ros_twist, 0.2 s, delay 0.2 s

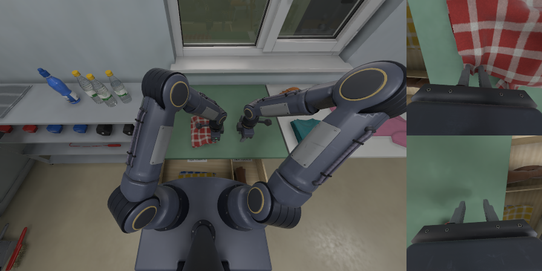R 405 -211 830, 0 0 -100, -100 0 0, 40. L 422 -64 775, 0 0 -100, 100 0 0, 18. Base. Head 0 60. Camera 39 -1 1481, 50 0 -87, 0 -100 0

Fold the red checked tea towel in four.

right_twist: {linear: {x: 0.000, y: 0.000, z: 0.000}, angular: {x: 0.00, y: 0.00, z: 0.00}}
right_gripper: {position: 0.040}
left_twist: {linear: {x: 0.014, y: 0.001, z: 0.000}, angular: {x: 0.00, y: 0.00, z: 0.00}}
left_gripper: {position: 0.010}
cmd_vel: {linear: {x: 0.000, y: 0.000}, angular: {z: 0.00}}
head: {pan: 0.00, tilt: 0.00}
